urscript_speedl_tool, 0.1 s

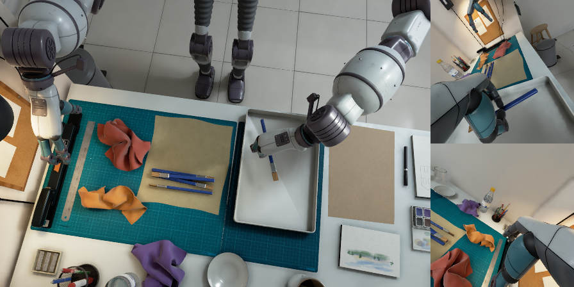R -383 813 273, 0 100 0, -14 0 -99, 119, tips 21 -14 152, 30 130 154, 6 130 155. L 178 984 276, 1 100 0, 98 -1 19, 0, tips 24 -44 133, 27 -70 136, 9 -56 78. Base. Camera 1038, 1 96 29, 100 -1 0

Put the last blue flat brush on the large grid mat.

speedl(in_tool([0.000, 0.000, 0.000, 0.00, 0.00, 0.00]), a=5) # right
rq_move(0) # right
set_thumb([0.000, 0.000, 0.000]) # right
set_index([0.000, 0.000, 0.000]) # right
set_middle([0.000, 0.000, 0.000]) # right
speedl(in_tool([-0.012, -0.085, -0.080, 0.00, 0.00, -0.61]), a=5) # left
rq_move(255) # left
set_thumb([0.000, 0.000, 0.000]) # left
set_index([0.000, 0.000, 0.000]) # left
set_middle([0.000, 0.000, 0.000]) # left
set_base([0.000, 0.000, 0.00])
